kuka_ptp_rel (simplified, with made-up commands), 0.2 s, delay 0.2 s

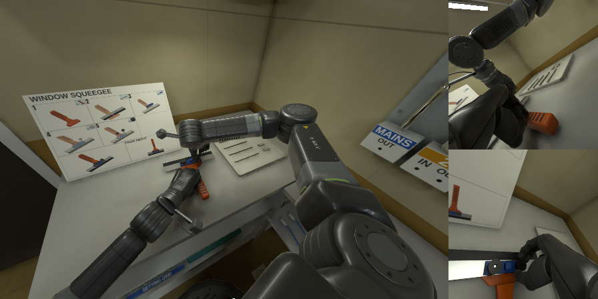R joints 98 50 -100 108 52 -89 104, 535 -277 837, 0 0 -100, 73 -68 0, 22, tips 15 28 124, 24 65 125, 4 66 125, -10 40 61, -22 40 55. L joints 48 7 -70 105 10 -40 32, 421 -218 831, 32 -52 -79, -41 68 -61, 0, tips 21 -44 80, 17 -51 125, 6 -44 74, -10 -40 66, -22 -39 60. Torso joints 208. Base. Head -39 36. Camera 124 -56 1300, 55 -50 -67, -62 -78 8

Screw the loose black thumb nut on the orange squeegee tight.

R: PTP_REL {A1 1.42, A2 4.37, A3 -1.75, A4 -1.64, A5 7.58, A6 14.80, A7 -23.78}
R: GRIP(28.7)
R: SET_thumb({thumb_x 0.8, thumb_y -1.4, thumb_z 0.0})
R: SET_index({index_x 0.0, index_y 1.3, index_z 0.0})
R: SET_middle({middle_x 0.5, middle_y -1.4, middle_z 0.0})
R: SET_ring({ring_x 0.1, ring_y -0.1, ring_z 1.8})
R: SET_little({little_x 0.6, little_y -0.8, little_z 1.3})
L: PTP_REL {A1 -0.02, A2 0.07, A3 0.01, A4 0.02, A5 0.02, A6 0.07, A7 0.00}
